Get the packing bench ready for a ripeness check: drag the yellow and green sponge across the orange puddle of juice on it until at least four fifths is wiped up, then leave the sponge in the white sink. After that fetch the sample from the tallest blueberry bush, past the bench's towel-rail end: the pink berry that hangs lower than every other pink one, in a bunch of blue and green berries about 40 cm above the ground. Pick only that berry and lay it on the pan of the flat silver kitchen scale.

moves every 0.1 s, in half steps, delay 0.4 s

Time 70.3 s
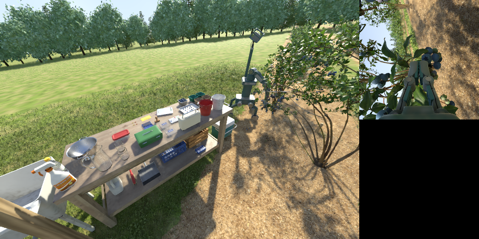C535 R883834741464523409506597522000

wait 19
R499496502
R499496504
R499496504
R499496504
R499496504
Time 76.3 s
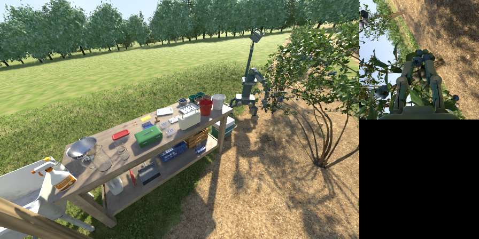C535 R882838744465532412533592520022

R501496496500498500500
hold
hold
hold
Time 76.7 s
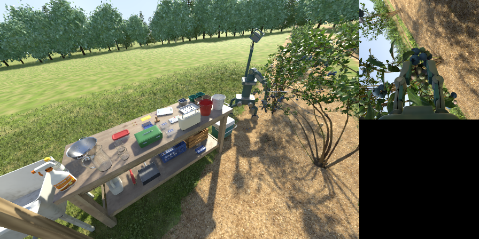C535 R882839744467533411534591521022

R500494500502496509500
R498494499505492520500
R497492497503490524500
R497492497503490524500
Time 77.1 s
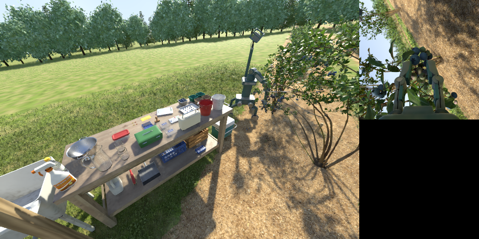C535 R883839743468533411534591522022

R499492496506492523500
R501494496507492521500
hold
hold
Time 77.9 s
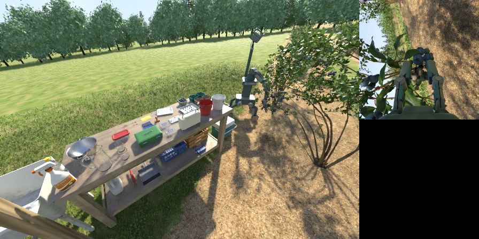C535 R883838742470531410507595530022

R500498500499502496500
R502498501501500498500
R504498501502500499500
hold
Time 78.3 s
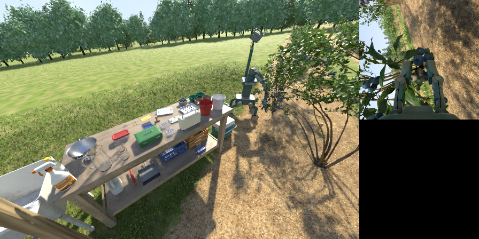C535 R882838742469530410513595528022

hold
hold
hold
R502498501501500496500
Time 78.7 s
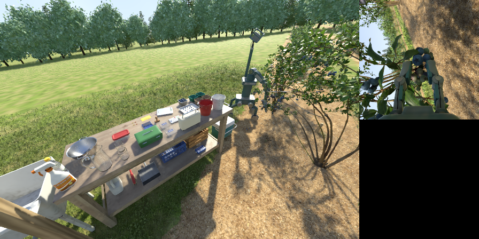C535 R883839742469532410514595529022

R504502499502502492500
R504504499501504488500
R502502501501504490500
R500500500502502494500
hold
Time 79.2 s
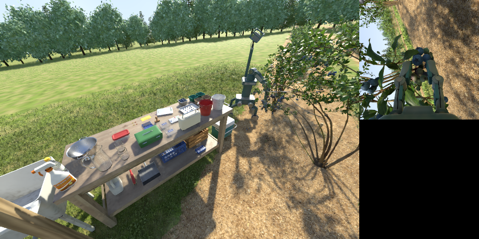C535 R884839742470533411516594529022

hold
hold
R500496500499500498497
R500498500499500496500
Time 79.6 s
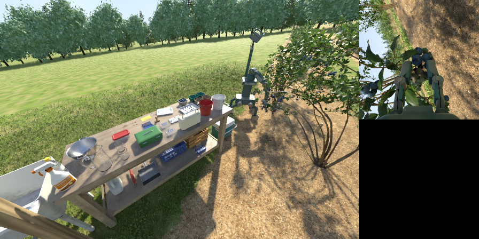C535 R884840741470536412522593530022

R500500500500502494500
R500502500502502494500
R500502500502502494500
R499502502502502494500
R499500502
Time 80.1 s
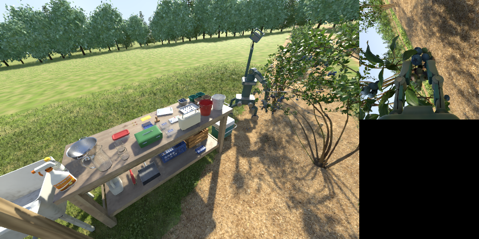C535 R884840741470536412524592530022

R500498500501500498500
R500496500
hold
hold
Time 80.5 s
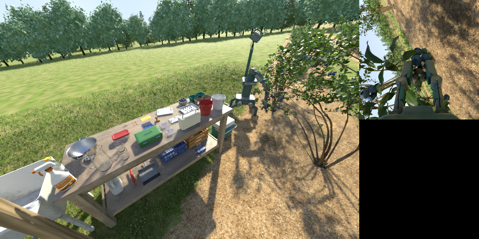C535 R884841741471538413529591530019

R494490505496500501500
R491486508491500502500
R490484507490500499500
R492484506490502499500
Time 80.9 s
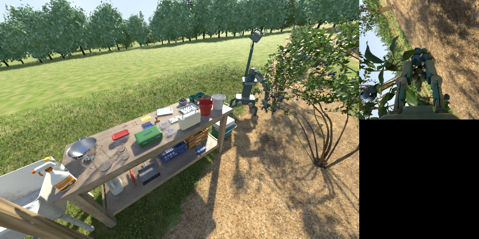C535 R884841741471539413529591530019

R495486503492502500500
R498490501494502498500
hold
hold
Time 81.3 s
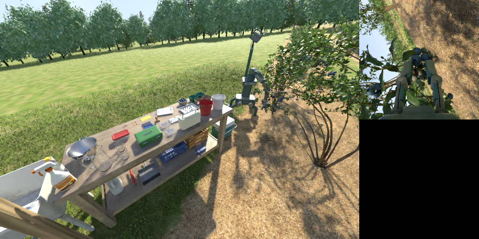C535 R883839742471533410529592525019

hold
R488496505500506500500
R484496506500508500500
R504496499500496500500
R527496493500484500500
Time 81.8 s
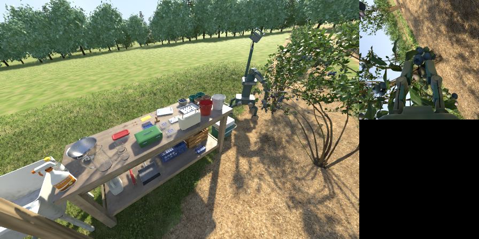C535 R882838742470531410530593521019

R523496494500486500500
R509498498
R500498500
hold
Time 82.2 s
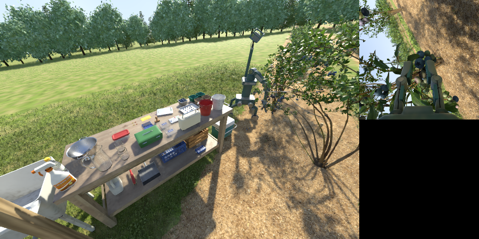C535 R882838743469531410530593521019

hold
R496496501499502502500
R494496500499504502500
R491496502501506504500
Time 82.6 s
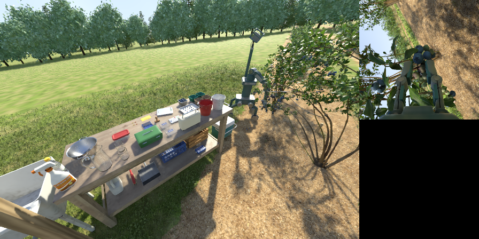C535 R885838742474531408528593523019

R491498504503504505503
R491498502503502505500
R494498498504500507500
R497498497504500507500
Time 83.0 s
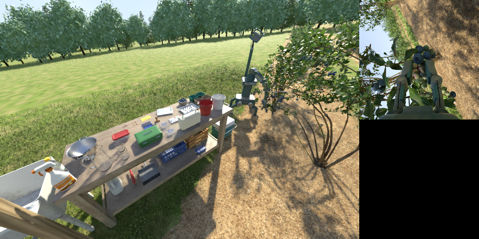C535 R884838742472530409528593523019

R496498499503500505500
R496498501501498502500
hold
hold
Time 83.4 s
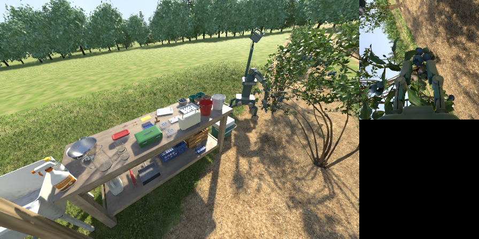C535 R882838742469531410524594525022

R500496500
hold
hold
hold
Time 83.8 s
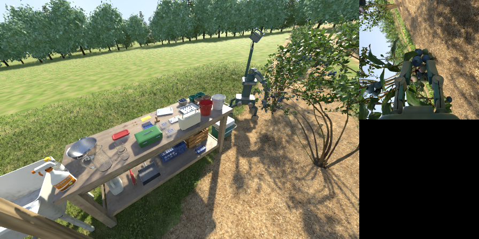C535 R882838742469532410521594526022

hold
R498496501498504499500
R495496503499506498500
R496498501
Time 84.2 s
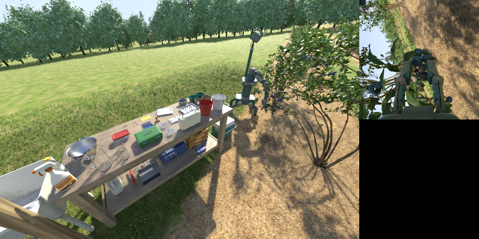C535 R882838742469532410521594526022

R498498499501504498500
R498498499
R500496500500500500500
R501498502
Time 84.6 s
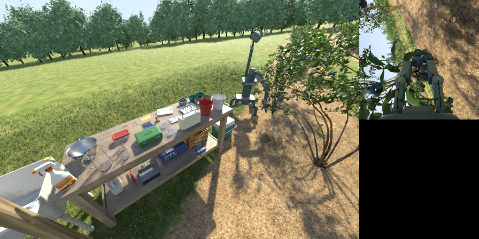C535 R881838742468532411522594525022

R503498505501498502500
hold
hold
hold
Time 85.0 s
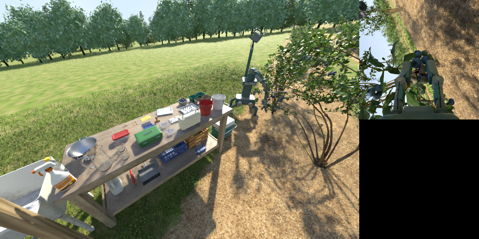C535 R881839742466532411523594525022

hold
R498496499
R494494498499498498500
R495494496
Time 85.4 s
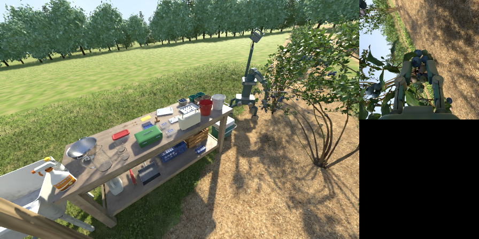C535 R882839742467532411522594526022

hold
hold
hold
hold
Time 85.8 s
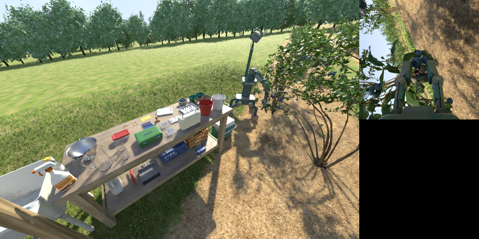C535 R881839742468532411523594526022

R496498499
hold
hold
hold
hold
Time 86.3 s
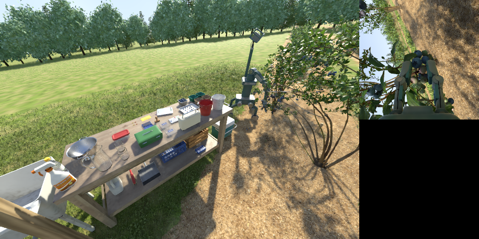C535 R881838741468532411523594526022

hold
R503494505
R506492508498502501500
hold
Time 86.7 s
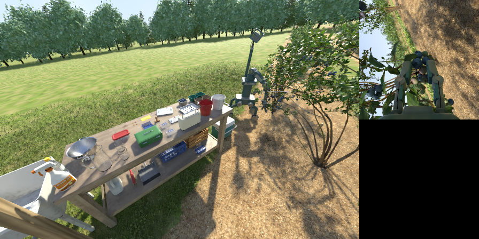C535 R881839741468532411523594526022

hold
hold
hold
R498498499
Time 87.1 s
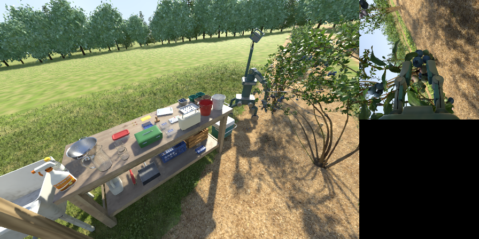C535 R881838742467531411522594525022

R497500497502500499500
hold
R498496499
hold
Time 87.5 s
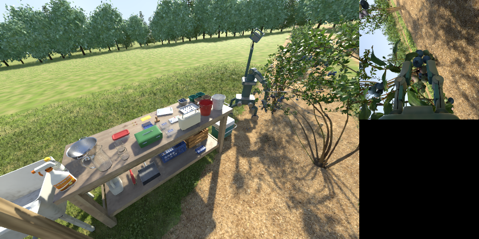C535 R881838742467531411522594525022

hold
hold
R500498500499498498500
R502498499499498498503
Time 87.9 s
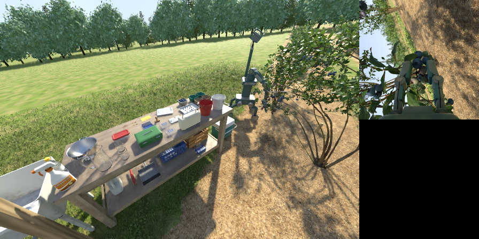C535 R881838742467532411523594526022

R502498501499498498500
R504498501499498496500
hold
hold
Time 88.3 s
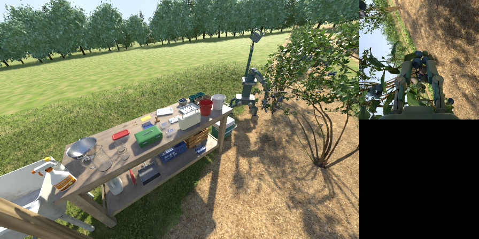C535 R881839742468532411523594525022

hold
R500496500501500498500
R502498501501502496500
R502498501
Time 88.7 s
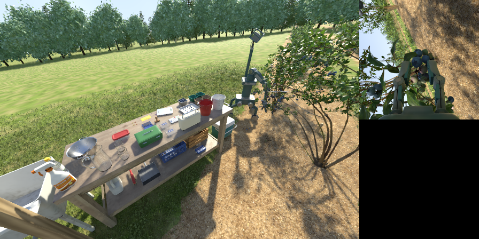C535 R882839741469532410525593525025

hold
R500496500
hold
R500496500498500499503
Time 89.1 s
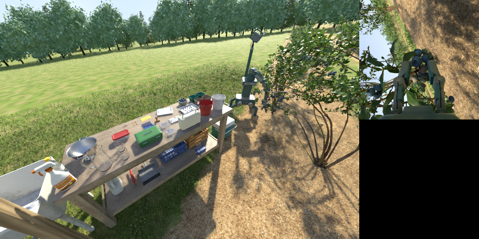C535 R882839741469533411527593526025

R498498501
R498500501501500498500
R498498501
hold
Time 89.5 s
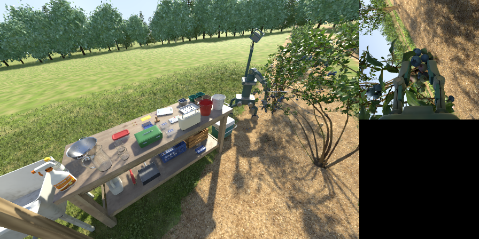C535 R882839741469533411527593525025

hold
hold
R498496501503498511500
R496496501508494523500
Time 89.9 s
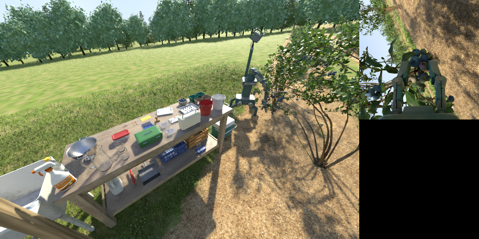C535 R882839741469534411528593526028

R495498503509492526500
R495498503507492525500
R496496501504494516500
hold
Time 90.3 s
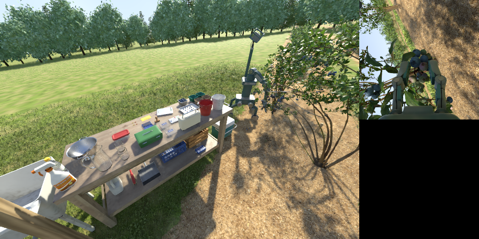C535 R882839742469533411522594528028

hold
hold
R501496502501498504500
R501496502504496509500
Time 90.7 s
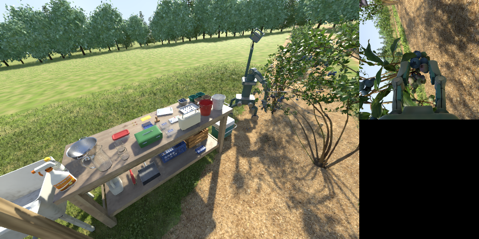C535 R881839742468533411507594533028

hold
hold
hold
hold
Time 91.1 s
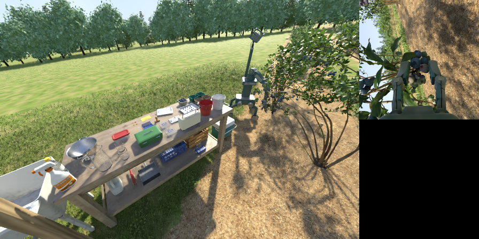C535 R881839742469533411504594534028

R498496501498498499497
R496494501496498501500
hold
hold
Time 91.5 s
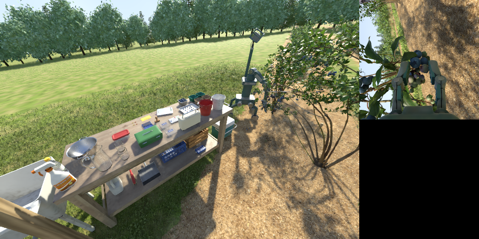C535 R881839742469533411502594534028

hold
hold
hold
R499494498499500496500
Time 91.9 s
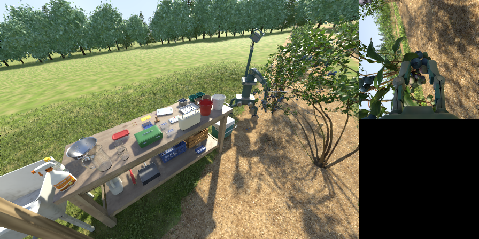C535 R881839742469532410501594533025

R499492496496502491500
R499492498494506486500
R500494500492508479500
R502494501492508477500
R502496501494506477500
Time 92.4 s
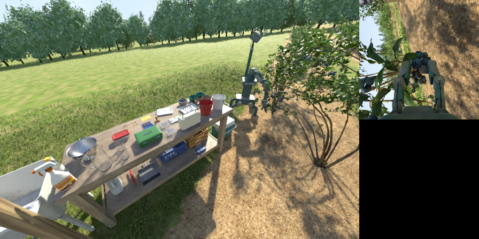C535 R881839741470532410504595532025

R502496501496504486500
hold
hold
hold
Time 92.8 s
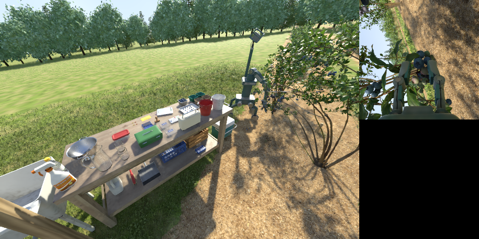C535 R881838741469531410520594526025

R499500504500504500500
R500502508502506499500
hold
hold
hold
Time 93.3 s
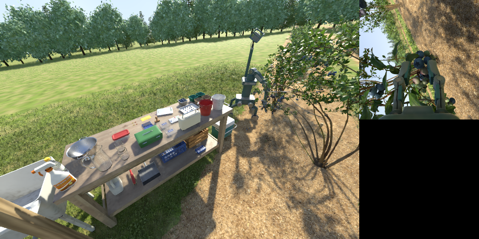C535 R881838741469531410523594525025

R501498502501502504497
R505500506504502507500
hold
hold
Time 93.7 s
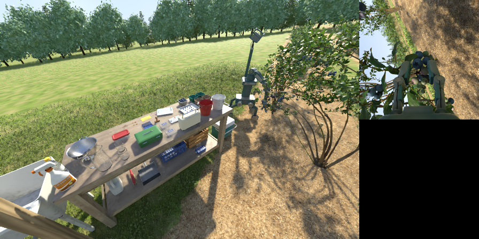C535 R881839742467532411525594525025

hold
hold
hold
R499496502
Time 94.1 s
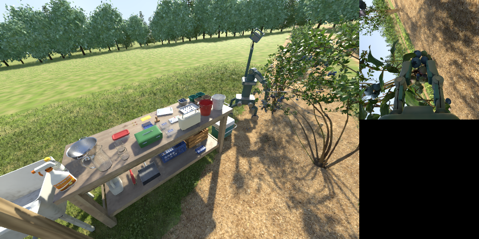C535 R882839743465533412522594527022

R501496504500500500497
R501498504502500501500
hold
hold
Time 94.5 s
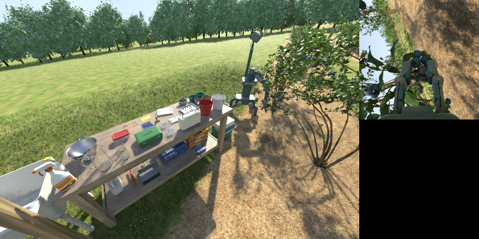C535 R882839743465533412522594527022

hold
hold
hold
R501498502502502501495
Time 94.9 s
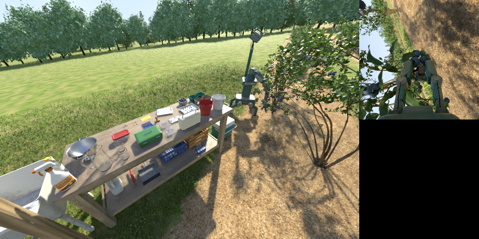C535 R882839743465534413521594528019

R501500502
hold
R498498501502500501500
hold
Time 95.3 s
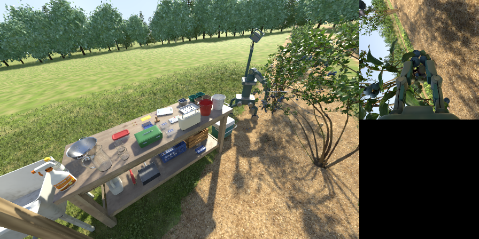C535 R882839743465534413521594528019

hold
hold
hold
R498490499498502501500
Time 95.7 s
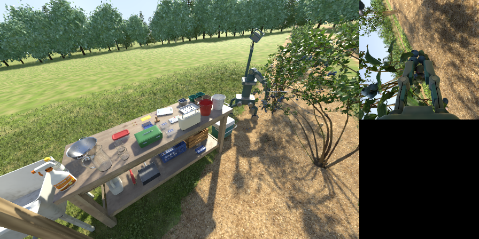C535 R882840743464535413521593529014

R496486499494502505500
R498492499497502503500
R501500502502504501500
R503502503504504499500
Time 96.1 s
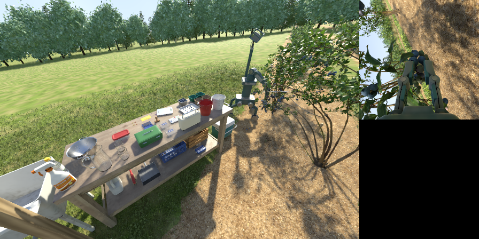C535 R882840743464535413521593529014

R501500502504502501500
R500498500
hold
hold
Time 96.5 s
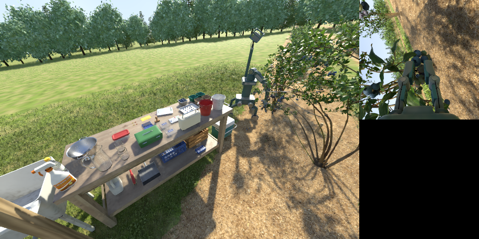C535 R882839743462534414520594528014

hold
hold
hold
R496494499497494497500
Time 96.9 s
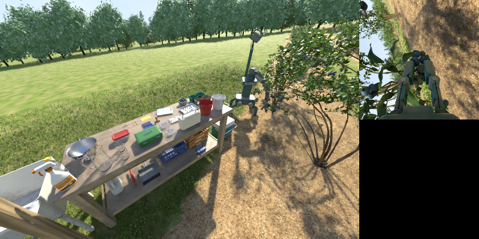C535 R882839743461535415520594529014

R493490496493490496500
R495492496492492498500
hold
R500496500
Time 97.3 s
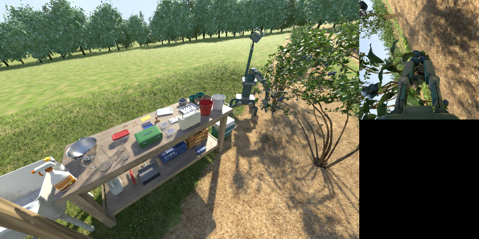C535 R882839743461535414520594529014

hold
hold
R498498499498504491500
R496498499497506482500
